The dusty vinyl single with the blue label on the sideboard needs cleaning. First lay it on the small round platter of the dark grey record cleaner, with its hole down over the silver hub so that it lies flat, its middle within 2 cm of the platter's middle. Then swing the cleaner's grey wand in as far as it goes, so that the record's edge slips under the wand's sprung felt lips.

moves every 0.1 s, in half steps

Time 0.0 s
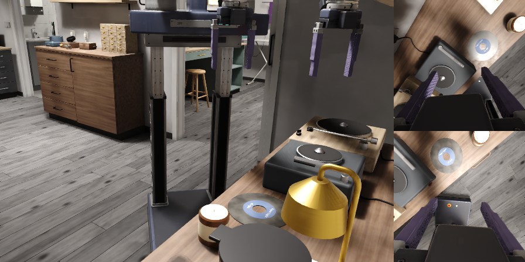C520 R524534460500600500402500482080e514471484 L581534441500600500402500482080e576471466

R499498503 L499498503500500500492
R473498504500504500500 L495498504498504496500
R434498509500510500500 L488496508498510490484
R399498516500516500500 L480496509498516486500
R388498519500518500500 L478494510498518486476
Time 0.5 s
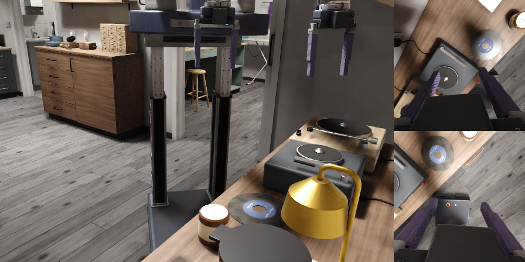C520 R510534462500600500401500490080e505471485 L579533442507600499401506490067e572471468

R389498523500520500500 L477494508498518486500
R392498524500520500500 L479494507495516485485
R392498528500520500500 L478494506495516485500
R394498532500520500500 L479492507497516484492
R395498536499520503500 L480492505498516486500
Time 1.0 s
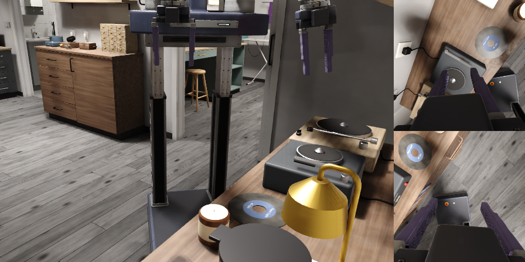C520 R486534468501600500400501505080e482471493 L574533443518598494402518502040e561471472

R399498538499520503500 L478490504498516486492
R398498541501520502500 L478490504498518486500
R399498545500520500500 L477488502495518485492
R399498549500522500500 L477488502495518485500
R401498553500522500500 L474488501498516486492
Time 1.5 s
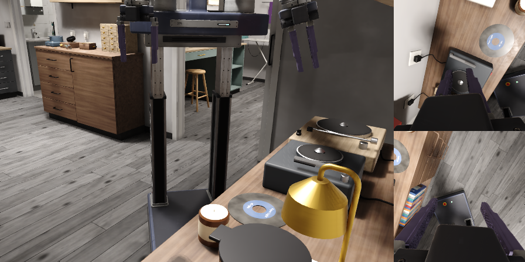C520 R459534479501600500403501524080e461471503 L568530444529595487407531517020e550471477

R404498555501522502500 L474486501498516486500
R405498557501522502500 L475486498497516484493
R409498560501524502500 L475486498495518485500
R411498564501524502500 L472484497496518486492
R412498567501524502500 L471484498498518486500
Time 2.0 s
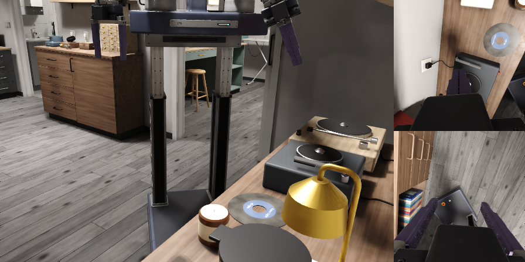C520 R436534494500600500410500543080e443471517 L561527443539590480415543529000e540471481

R413498569500524500500 L471484498498516486500
R414498571500526500500 L470482496497516484500
R418498571499526503500 L470482496495516485500
R422498574501526502500 L469482495496516486500
R421498577501528502500 L469482495498518486500
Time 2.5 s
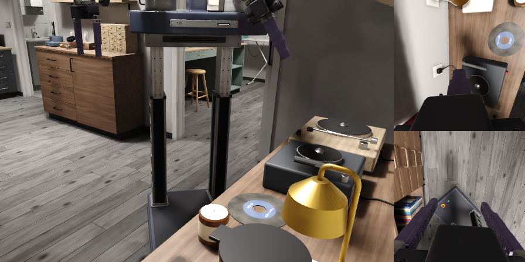C520 R415534512501600500421501562080e428471533 L553523442547584472426554539000e529471485

R421498577501528502500 L466480494498518486500
R421498577501530502500 L464480495497518484500
R439498559501522502500 L471484496497512488500
R470498530501512502500
hold
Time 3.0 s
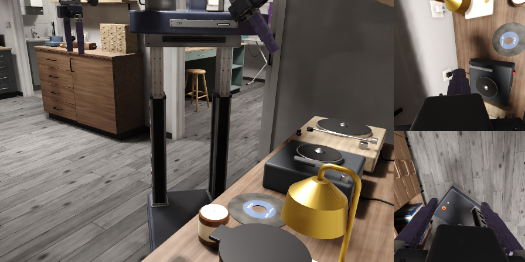C520 R401534525500600500433501575080e416471545 L546520441551579465435562545000e520471487

hold
hold
hold
hold
hold
R503498501 L504498503
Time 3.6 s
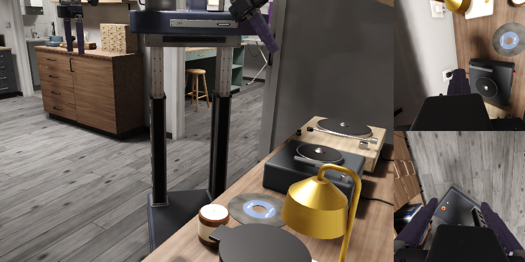C520 R401534525500600500434500575080e416471545 L547520441551579465435562545000e520471487

hold
hold
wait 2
R501502502 L500502500
R501508502e498510501 L500508500e500510500
R503516501e498518501 L500518500e500518500
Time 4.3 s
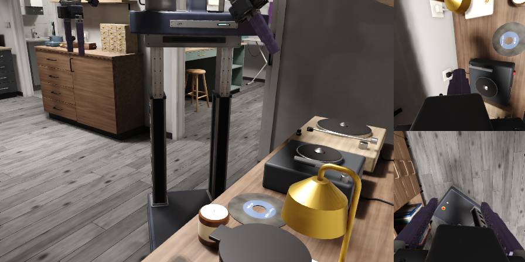C520 R401534525500600500434500575080e417472545 L547521441551579465435562545000e520472488

R502524499e500526500 L503524501e501526502
R502532499e499534498 L503532501e501534502
R501538502e498540501 L503538501e501540502
R501544502e498544501 L502546499e502544499
R503550501e500548500 L503552501e504548498
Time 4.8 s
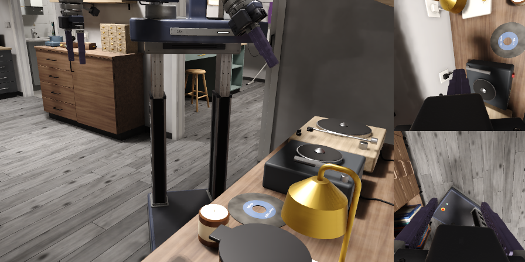C520 R401543525500600500434500575080e417480545 L547529441551579465435562545000e520480488

R502558499e499550498 L501558502e505550497
R502560499e500548500 L501560502e505548497
R501560502e498548501 L500558500e504548498
R501562502e498548501 L502556499e504548498
R501560502e500548500 L501554502e500548500
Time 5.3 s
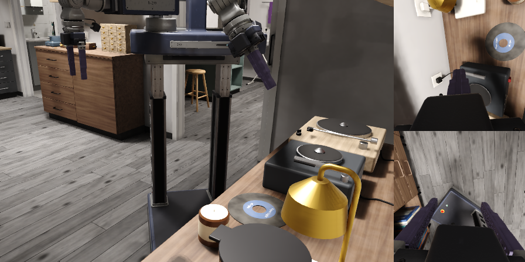C520 R401555525500600500434500575080e417493545 L547543441550580466434560545000e521493487

R502562499e499548498 L501556502e503548501
R502560499e500548500 L501554502e503548501
R503560501e500548500 L502554499e502548499
R501560502e498548501 L502554499e502548499
R501560502e498548501 L503554501e502548499
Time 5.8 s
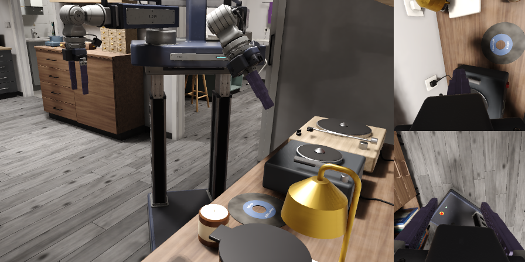C520 R401568525500600500434500575080e417505545 L547555441550580466434560545000e521505487

R500560500e499548498 L501556502e503548501
R502562499e500548500 L501556502e503548501
R502558499e500548500 L500552500e500548500
R503560501e500548500 L500554500e500548500
R503560501e500550500 L502556499e502550499
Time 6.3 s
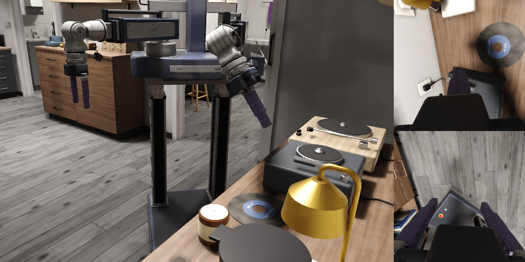C520 R401580525500600500434500575080e416518545 L547568441550580466434560545000e521518487

R501560502e500548500 L503556501e503548501
R500560500e498548501 L503556501e503548501
R500562500e498548501 L501556502e503548501
R503560501e500548500 L501556502e502548499
R503560501e500548500 L501556502e500548500
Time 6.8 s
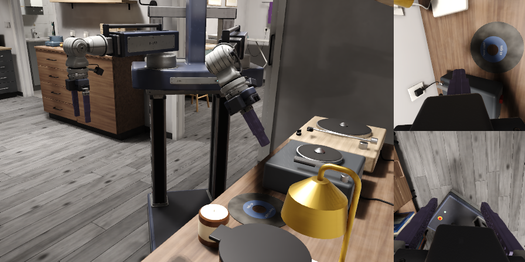C520 R401593525500600500434500575080e416530545 L547580441549580466434560545000e521530487

R503560501e500548500 L500554500e500548500
R500560500e497550499 L500554500e500550500
R500560500e498550501 L502554499e502550499
R500562500e498548501 L503556501e503548501
R503560501e500548500 L503556501e503548501
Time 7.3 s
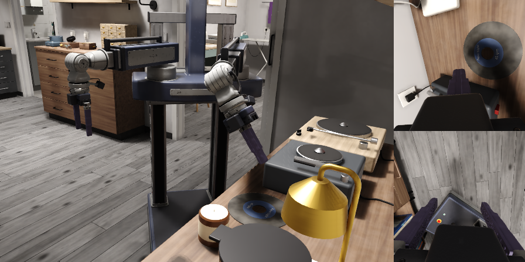C520 R401605525500600500434500575080e416543545 L547593441550580466434560545000e521543487

R503560501e500550500 L501554502e501550502
R503560501e500548500 L500554500e500548500
R500558500e498548501 L500554500e500548500
R500558500e497548499 L500554500e502548499
R500558500e498548501 L501554502e501548502
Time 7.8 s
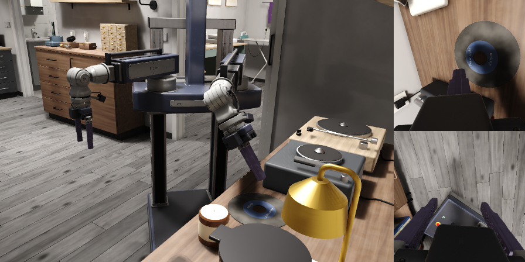C520 R401618525500600500434500575080e416555545 L547605441550580466434560545000e521555487

R501556502e500548500 L501550502e501548502
R501550502e500548500 L503546501e497548504
R503540501e500542500 L502536499e497542504
R502530499e500532500 L502528499e499532503
R502518499e499520498 L500518500e500520500
